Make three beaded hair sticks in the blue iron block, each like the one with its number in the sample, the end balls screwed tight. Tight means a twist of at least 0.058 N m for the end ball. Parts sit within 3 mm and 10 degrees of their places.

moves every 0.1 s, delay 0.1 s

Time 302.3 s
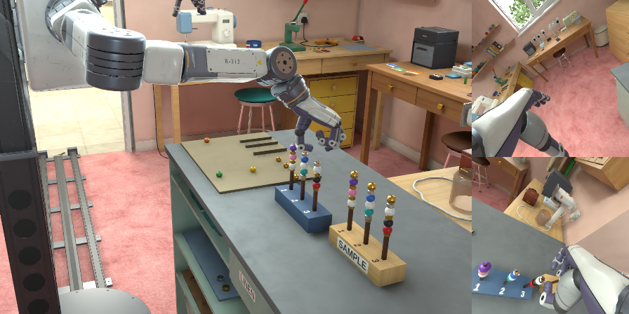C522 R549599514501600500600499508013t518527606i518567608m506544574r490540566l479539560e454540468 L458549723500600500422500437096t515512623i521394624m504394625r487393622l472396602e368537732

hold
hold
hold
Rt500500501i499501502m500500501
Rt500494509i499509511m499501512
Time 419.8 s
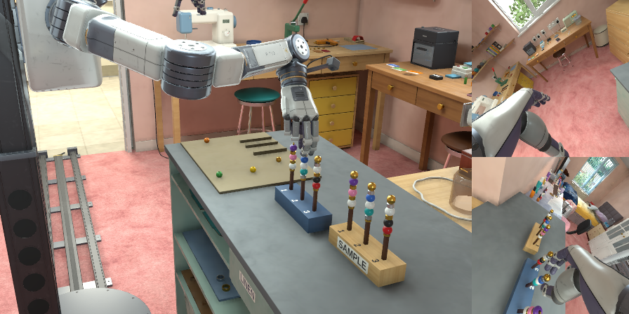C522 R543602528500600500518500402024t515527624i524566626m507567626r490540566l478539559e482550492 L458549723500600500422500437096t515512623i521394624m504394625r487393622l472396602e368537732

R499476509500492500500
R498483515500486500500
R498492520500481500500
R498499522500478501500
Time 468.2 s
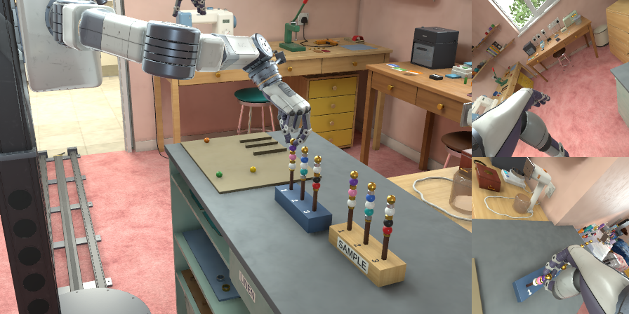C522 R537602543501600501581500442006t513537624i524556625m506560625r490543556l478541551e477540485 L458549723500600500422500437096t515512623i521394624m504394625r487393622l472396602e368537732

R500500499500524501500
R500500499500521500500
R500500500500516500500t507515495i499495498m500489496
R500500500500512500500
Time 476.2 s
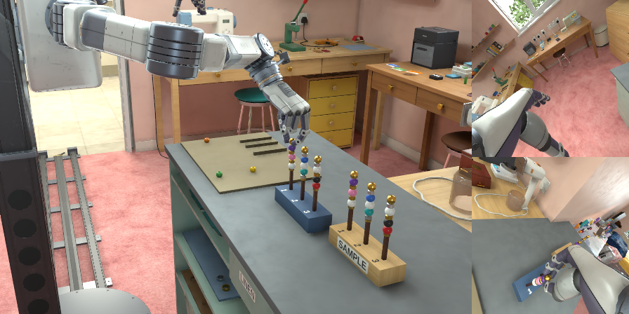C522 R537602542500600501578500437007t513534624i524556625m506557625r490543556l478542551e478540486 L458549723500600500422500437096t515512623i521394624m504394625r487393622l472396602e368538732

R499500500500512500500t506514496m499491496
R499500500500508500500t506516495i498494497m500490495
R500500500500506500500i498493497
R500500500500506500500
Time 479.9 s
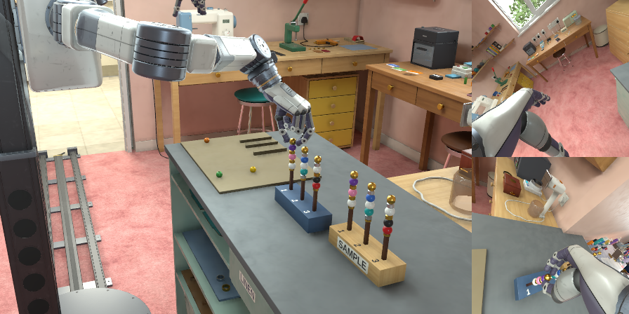C522 R537602543499600500596501473013t516535623i523563625m506563624r490540564l479539558e471539478 L458549723500600500422500437096t515512623i521394624m504394625r487393622l472396602e368538732

Rt499491503m500503502r500500502l500500502
R501500501501496500500t500496502r500500501
Rt500499500
hold
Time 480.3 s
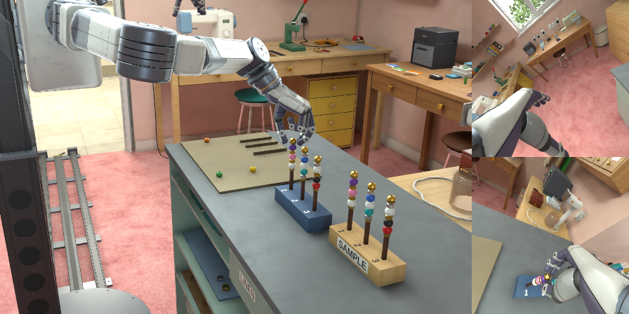C522 R537602543500600500600500496022t515528625i523565626m506565626r490540566l478539559e466539475 L458549723500600500422500437096t515512623i521394624m504394625r487393622l472396602e368538732

hold
hold
R500501500t500504500i500496500m500496500
R500502499t500504499i500497499m500497499
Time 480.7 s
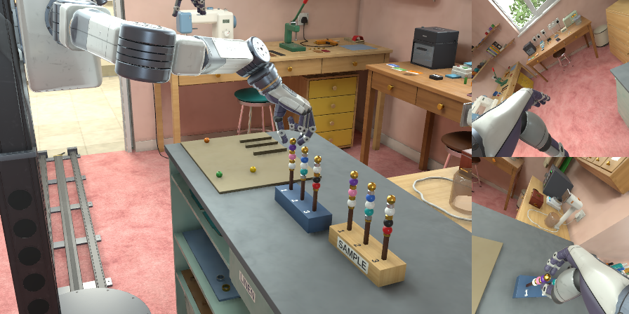C522 R537602542500600500600500496021t515529624i523565626m506565626r490540566l478539559e466539475 L458549723500600500422500437096t515512623i521394624m504394625r487393622l472396602e368538732

Rt500504500i500495500m500495500
Rt500504500i500495500m500495500
hold
Rt500501500i500494500m500495500
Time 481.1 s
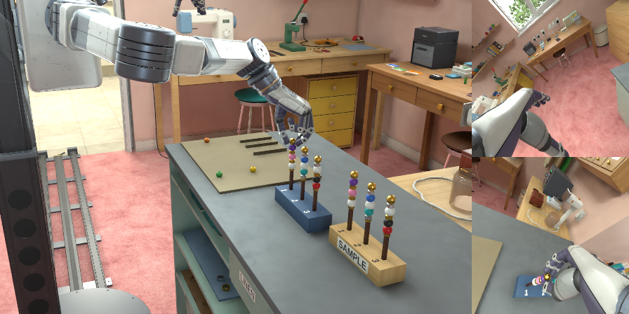C522 R537603542500600500600500496011t515533624i524560626m506559626r490540566l478539559e466539475 L458549723500600500422500437096t515512623i521394624m504394625r487393622l472396602e368538732

Ri500498499m500499499
Rt501508498i499496498m500497498r500500499l501500499
Rt502516495i499494497m499495497r500500497l501500497
Rt502519494i498492497m499493497
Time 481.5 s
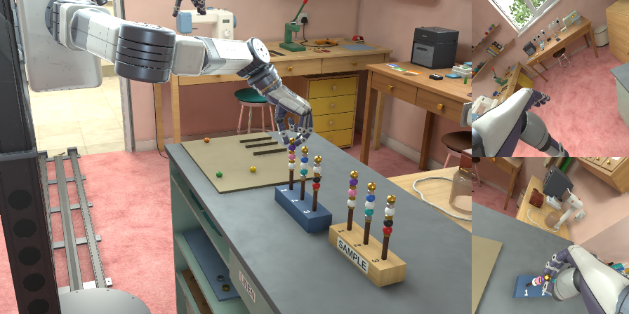C522 R537603542500600500600500496010t515533625i524558626m506557625r490540566l478539559e466539475 L458549723500600500422500437096t515512623i521394624m504394625r487393622l472396602e368538732

Rt501517494i498491497r500500497l501500497
Ri498490497m500493497r500500497l501500498
Rl500500498
Rt502515495r500500497l500500498
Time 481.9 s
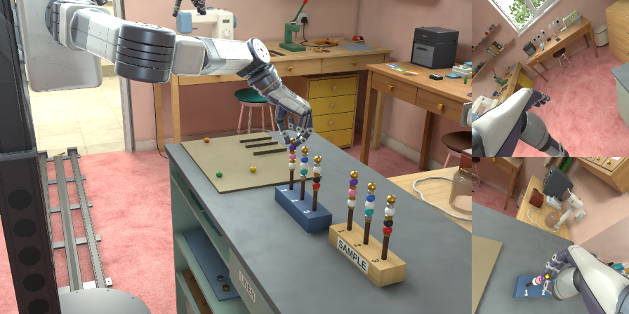C522 R537603542500600500600500496007t515536624i524558626m506557625r490540562l479539556e466539475 L458549723500600500422500437096t515512623i521394624m504394625r487393622l472396602e368538732

hold
Rr500501497l500501498
R500499500500501500500
R500499500500505500500
R500499500500510500500r499501498l500501498
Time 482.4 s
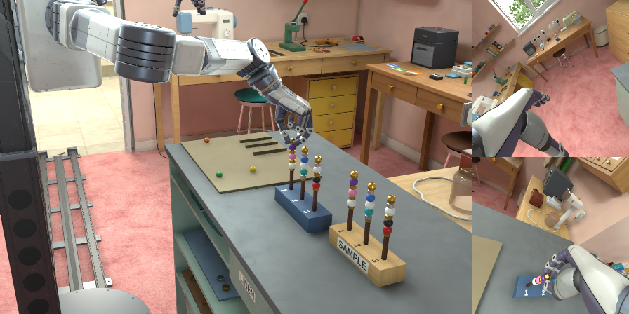C522 R537603542500600500600500496007t515535624i524558626m506557625r491540558l479540553e466539475 L458549723500600500422500437096t515512623i521394624m504394625r487393622l472396602e368538732

R500500500500516500500
R500500499499519500500
R500500500499519500500r500502499l500501500
R500500500500519500500
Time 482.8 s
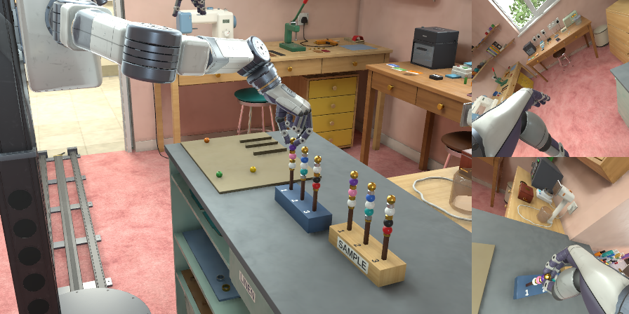C522 R537602542500600500598500478007t515535624i524558626m506557625r490541556l478541551e469539477 L458549723500600500422500437096t515512623i521394624m504394625r487393622l472396602e368538732

R500500500500518500500e514499512
R500500500500518500500
R500500500499518500500
R500500500500519500500
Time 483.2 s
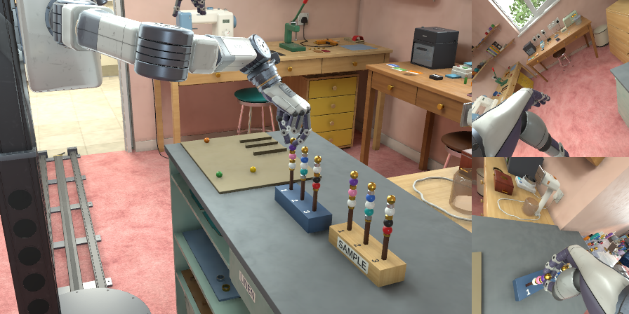C522 R537602542500600500590500455006t513536624i524557626m506557625r490543556l478542551e474540481 L458549723500600500422500437096t515512623i521394624m504394625r487393622l472396602e368538732

R500500501500519500500
R500500501500519500500t507515495m499491496
R499500500500518500500
R500500500500494500500
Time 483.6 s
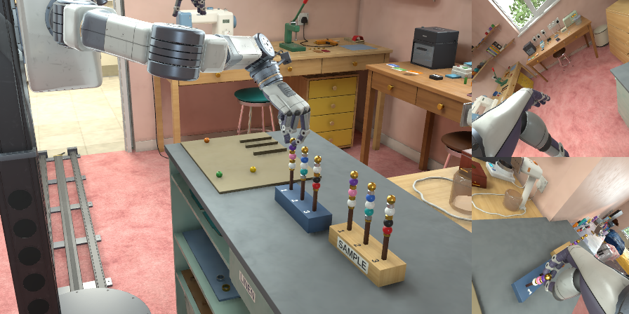C522 R537602542500600500578500437006t511536624i524556625m506558625r490543556l478542551e478541486 L458549723500600500422500437096t515512623i521394624m504394625r487393622l472396602e368538732

hold
Rt509515494
hold
hold
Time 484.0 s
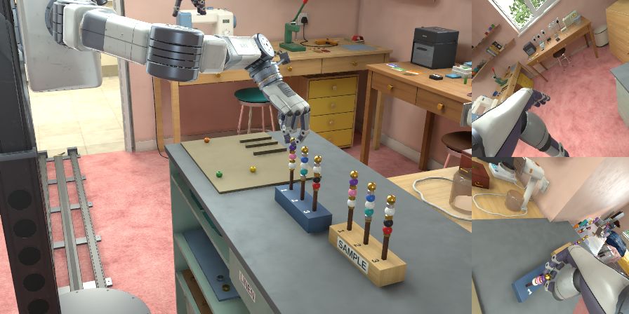C522 R537602542500600500579500439006t512536624i524556625m505557625r490543556l478542551e477541485 L458549723500600500422500437096t515512623i521394624m504394625r487393622l472396602e368538732

hold
R500499500500493500500
R500499499500487500500t508515495i497490496m500493496
R500500499500485500500
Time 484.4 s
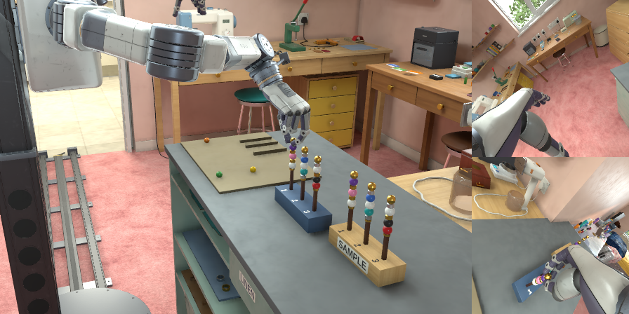C522 R537602542500600500581500441005t513536623i524557626m505556625r490543556l478542551e477541484 L458549723500600500422500437096t515512623i521394624m504394625r487393622l472396602e368538732

R500500500500487500500t505511497i498492497m500495498
R500499500500492500500t501504499i500497499m500499500
Rt499499500i501501500m500502501
Rt499498499i500503500m500504500
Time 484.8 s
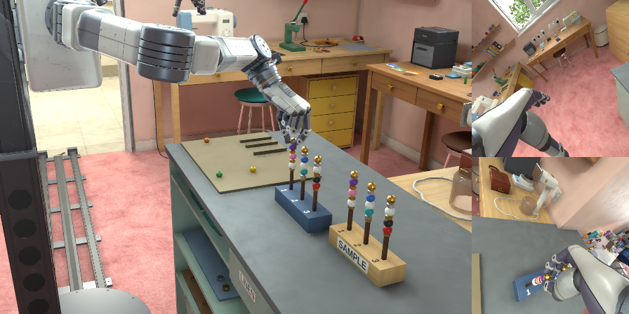C522 R537602542500600500590500456007t514535624i524557626m505556625r490543556l478542551e474540481 L458549723500600500422500437096t515512623i521394624m504394625r487393622l472396602e368538732

R500500500t500496500i500505500m500505500
Rt501492500i500509499m500509499r500498504l501498503
Rt501494501i499507500m501507500l500499503
Rt501497501i499504500r500498507l500499504
